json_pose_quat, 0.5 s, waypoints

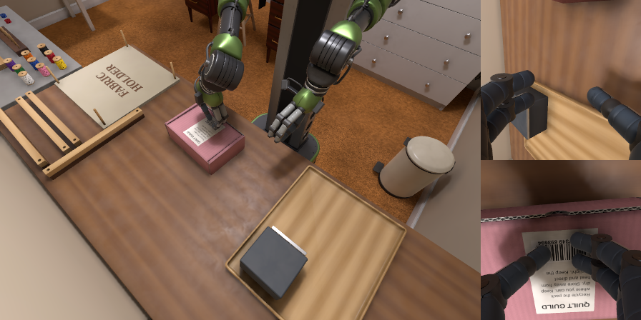R 475 -6 88, -1 1 -100, 8 100 1, 19, tips 0 -19 146, 12 17 146, -12 18 146. L 441 219 156, 71 -13 -69, -69 4 -72, 50, tips 0 34 145, 12 -33 146, -12 -33 146. Base. Camera 837 398 690, -42 -33 -84, -64 77 1
{"right": {"position": [0.475, -0.006, 0.088], "rotation": [0.008, -0.039, -0.999, -0.007], "gripper": 0.019, "thumb": [0.000, -0.019, 0.146], "index": [0.012, 0.017, 0.146], "middle": [-0.012, 0.018, 0.146]}, "left": {"position": [0.441, 0.219, 0.156], "rotation": [0.241, -0.617, 0.681, -0.312], "gripper": 0.050, "thumb": [0.000, 0.034, 0.145], "index": [0.012, -0.033, 0.146], "middle": [-0.012, -0.033, 0.146]}, "base": [0.000, 0.000, 0.000]}

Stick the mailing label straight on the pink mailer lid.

{"right": {"position": [0.477, -0.006, 0.108], "rotation": [0.009, -0.039, -0.999, -0.007], "thumb": [0.000, -0.018, 0.146], "index": [0.012, 0.018, 0.147], "middle": [-0.012, 0.017, 0.146]}, "left": {"position": [0.443, 0.219, 0.155], "rotation": [0.240, -0.617, 0.682, -0.311], "index": [0.012, -0.034, 0.146]}}
